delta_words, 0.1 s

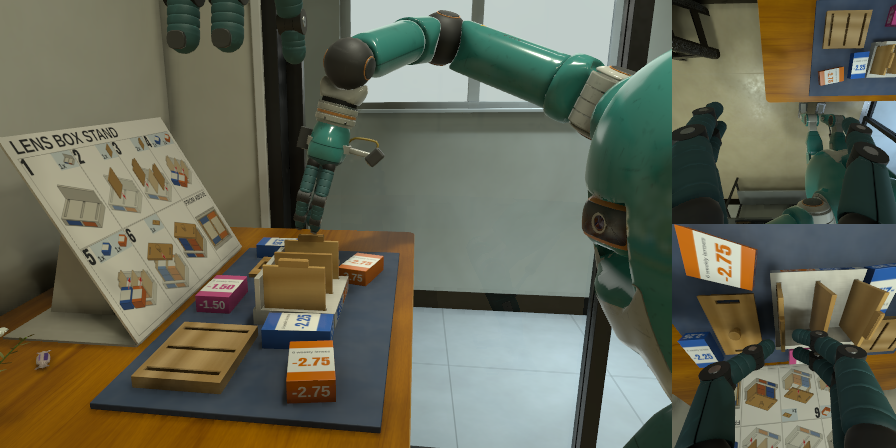R -41 196 776, -26 97 -3, -12 -6 -99, 19, tips 0 -19 145, 12 17 146, -12 17 147. L -47 -32 341, 0 100 0, 21 0 98, 126, tips 0 75 145, 12 -74 147, -12 -74 147. Base. Camera 1070, 0 25 97, 100 1 0

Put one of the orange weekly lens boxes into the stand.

R up 6 open 4t500498500i500502500m500502500 L right 0 B500500500
